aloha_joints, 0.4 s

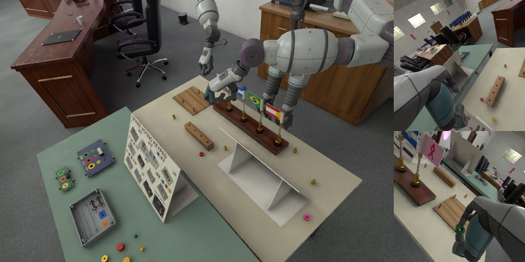R joints 78 81 -114 133 14 -41 71, 416 -310 130, 1 -1 -100, 96 28 1, 10, tips 24 36 133, 27 78 135, 9 55 81. L joints 89 57 -82 104 73 -56 22, 716 222 376, 0 -1 -100, -88 48 -1, 19, tips 24 -30 133, 26 -86 135, 9 -54 93. Torso joints 566. Base. Camera 1160 815 1017, -31 -61 -73, -80 58 -14
[1.551, 0.994, -1.440, 1.811, 1.273, -0.975, 0.378, 0.16, 0.024, -0.030, 0.133, 0.026, -0.086, 0.135, 0.009, -0.054, 0.093, 1.360, 1.416, -1.996, 2.315, 0.244, -0.724, 1.245, 0.08, 0.024, 0.036, 0.133, 0.027, 0.078, 0.135, 0.009, 0.055, 0.081, 0.566, 0.000, 0.000, 0.000]

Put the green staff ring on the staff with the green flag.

[1.553, 0.994, -1.439, 1.812, 1.273, -0.976, 0.378, 0.17, 0.024, -0.030, 0.133, 0.025, -0.086, 0.135, 0.009, -0.054, 0.093, 1.543, 1.401, -1.944, 2.421, 0.537, -0.866, 1.093, 0.05, 0.025, 0.038, 0.131, 0.027, 0.075, 0.134, 0.009, 0.054, 0.082, 0.565, 0.000, 0.000, 0.000]
